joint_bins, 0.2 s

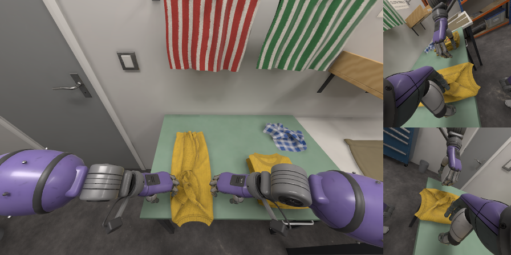R joints 48 67 -62 139 48 -49 6, 294 -112 878, 0 0 -100, 45 89 0, 41, tips 15 19 124, 21 75 125, 4 75 125, -13 76 122. L joints 99 62 -117 139 36 -37 32, 295 93 879, -1 0 -100, -43 90 1, 41, tips 15 -19 124, 21 -75 126, 4 -75 125, -13 -75 121. Torso joints 468. Base. Head 0 45. Camera 150 0 1358, 71 0 -71, 0 -100 0

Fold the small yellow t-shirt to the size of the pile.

119 114 122 126 107 124 134 110 128 128 128 128 128 128 128 128 128 128 128 128 108 118 132 126 103 121 142 110 128 128 128 128 128 128 128 128 128 128 128 128 128 128 128 128 128 128
